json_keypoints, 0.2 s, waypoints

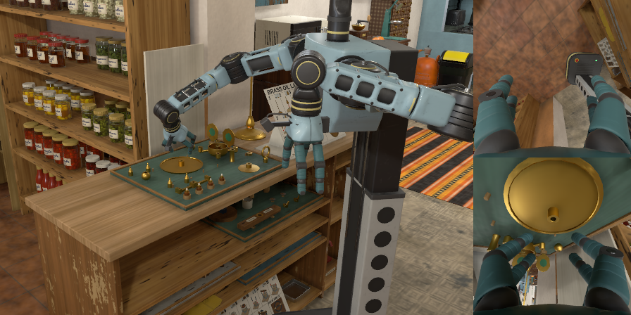R 474 -421 89, -25 -57 -79, 92 -40 0, 56, tips 19 -36 131, 19 36 131, -19 35 131, -19 -35 131. L 264 430 335, 0 0 -100, 0 -100 0, 112, tips 19 66 131, 19 -66 131, -19 -66 131, -19 66 131. Base. Camera 552 1350 751, -15 -92 -37, -99 16 1
{"right": {"points": [503.4, -352.9, 183.5, 439.0, -405.9, 89.2, 508.7, -436.0, 89.1], "thumb": [18.9, -35.7, 130.8], "index": [18.6, 36.4, 130.8], "middle": [-18.6, 35.5, 131.0], "ring": [-18.6, -35.4, 130.7]}, "left": {"points": [264.3, 429.9, 454.6, 264.0, 364.0, 334.7, 264.0, 495.7, 334.6], "thumb": [18.6, 66.1, 131.0], "index": [18.6, -66.1, 131.0], "middle": [-18.6, -66.1, 131.0], "ring": [-18.6, 66.1, 131.0]}, "base": [0.0, 0.0, 0.000]}

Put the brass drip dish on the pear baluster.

{"right": {"points": [504.0, -350.9, 175.9, 441.5, -404.3, 80.6, 511.3, -433.1, 80.9], "thumb": [19.0, -35.5, 130.8], "index": [18.6, 36.1, 130.8], "middle": [-18.6, 35.6, 131.0], "ring": [-18.6, -34.9, 131.1]}, "left": {"points": [263.8, 429.3, 454.9, 263.6, 363.5, 334.9, 263.6, 495.2, 334.9]}}
